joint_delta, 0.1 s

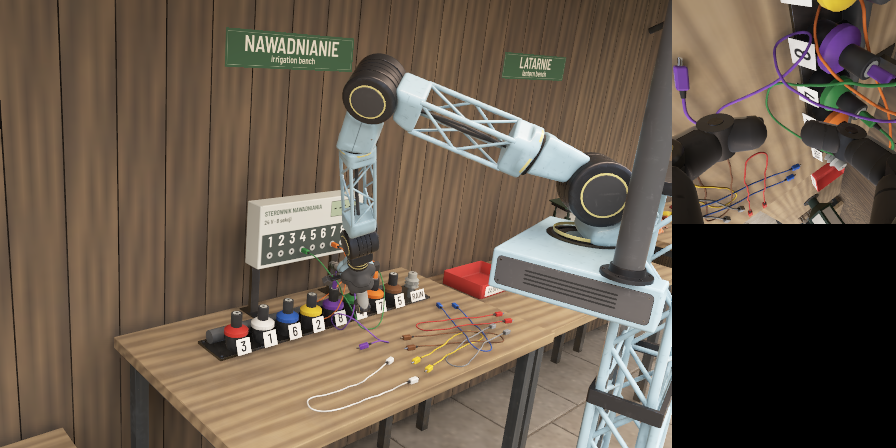R joints -28 67 -30 113 48 -9 4, 687 -123 143, 29 -50 -81, 73 -43 53, 26, tips 0 -25 158, 30 125 157, 0 23 160, -30 125 157. Torso joints 776. Camera -219 1373 868, 53 -80 -28, -82 -57 8

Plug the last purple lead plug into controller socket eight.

R557469546518350494402499t500500500i500499501m500500500r500500500
